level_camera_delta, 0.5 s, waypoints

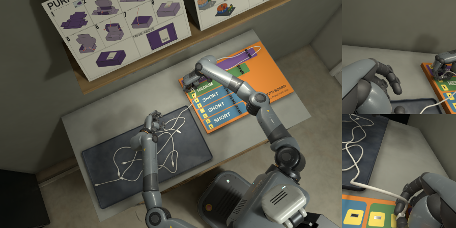R 35 1483 586, 5 95 -31, -100 2 -9, 0, tips 13 36 108, 24 51 110, 6 45 63, -14 43 56. L -116 1388 384, 72 64 26, 46 -17 -87, 9, tips 17 -28 107, 25 -64 109, 6 -44 75, -13 -41 66. Base. Camera 1508, -5 96 29, 100 5 0

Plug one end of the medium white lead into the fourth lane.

R505520498497500497500t509527483i498476479m500500500r500499500 L498503504499500500501t500500500i500500500m500500500r500500500 B500500500
